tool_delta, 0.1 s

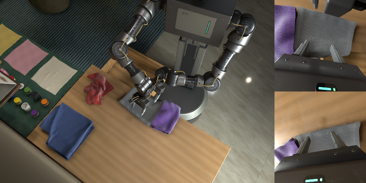R -40 1605 684, -23 94 -26, -74 0 67, 69. L 48 1607 779, -36 85 -39, -74 0 67, 72. Base. Camera 2482, -2 89 46, 100 3 0

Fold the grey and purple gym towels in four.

R492509521501499498500 L489511518501500499500 B500500500
